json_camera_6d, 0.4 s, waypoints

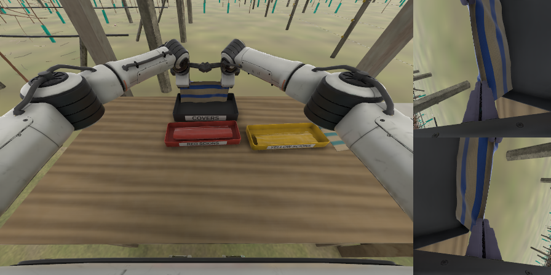R 82 -277 679, 0 -8 100, 0 -100 -8, 2. L -93 -276 679, 0 -8 100, 0 100 8, 2. Base. Head 0 49. Camera 471, 0 -66 -75
{"right": {"position": [0.082, -0.277, 0.679], "rotation": [-1.000, -0.001, -0.005, 0.002, -0.996, -0.085], "gripper": 0.002}, "left": {"position": [-0.093, -0.276, 0.679], "rotation": [1.000, 0.000, 0.000, 0.000, 0.997, 0.083], "gripper": 0.002}, "base": [0.000, 0.000, 0.000], "head": [0.000, 0.851]}

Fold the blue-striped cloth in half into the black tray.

{"right": {"position": [0.083, -0.267, 0.685], "rotation": [-1.000, -0.001, -0.005, 0.002, -0.997, -0.076], "gripper": 0.000}, "left": {"position": [-0.095, -0.267, 0.686], "rotation": [1.000, 0.000, 0.000, 0.000, 0.997, 0.074], "gripper": 0.000}, "base": [0.000, 0.000, 0.000], "head": [0.002, 0.851]}
